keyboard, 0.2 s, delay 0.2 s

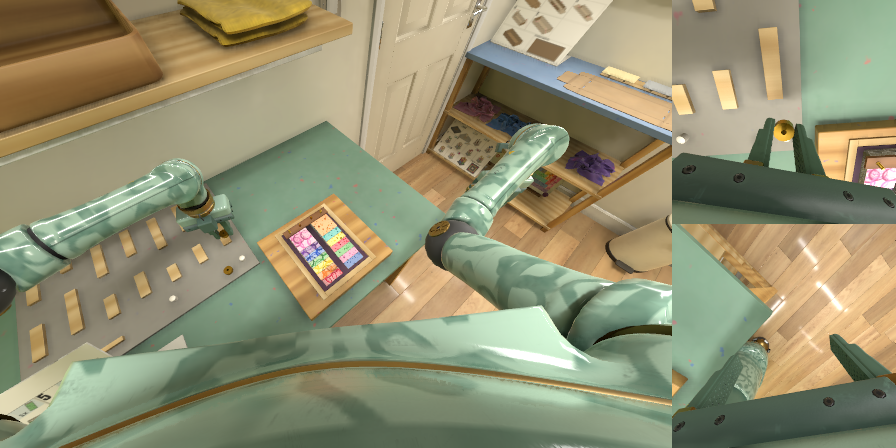R 412 519 375, 0 100 0, 99 0 11, 110. L -311 541 298, -1 100 0, 93 1 36, 24. Base. Camera 636, 0 86 52, 100 0 0

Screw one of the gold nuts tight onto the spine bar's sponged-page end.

L> d48 f1 w9 q6 x24
